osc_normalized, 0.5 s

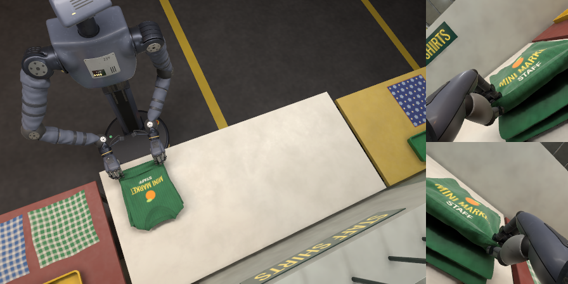R 451 -121 78, 53 7 -84, 84 10 54, 1, tips 19 34 125, 21 52 126, 3 48 126, -12 47 122, -28 49 110. L 449 87 78, 54 -5 -84, -84 8 -54, 3, tips 12 -33 124, 22 -50 126, 1 -51 127, -13 -49 122, -27 -49 109. Base. Camera 905 71 1584, -29 23 -93, 37 92 11

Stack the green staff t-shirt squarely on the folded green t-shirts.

[-0.070, -0.007, -0.077, 0.000, -0.062, -0.005, 0.99, 0.000, 0.000, 0.000, 0.000, 0.000, 0.000, 0.000, 0.000, 0.000, 0.000, 0.000, 0.000, 0.000, 0.000, 0.000, -0.066, -0.004, -0.077, -0.004, -0.048, -0.002, 0.99, 0.000, 0.000, 0.000, 0.000, 0.000, 0.000, 0.000, 0.000, 0.000, 0.000, 0.000, 0.000, 0.000, 0.000, 0.000, 0.000, 0.000, 0.000]
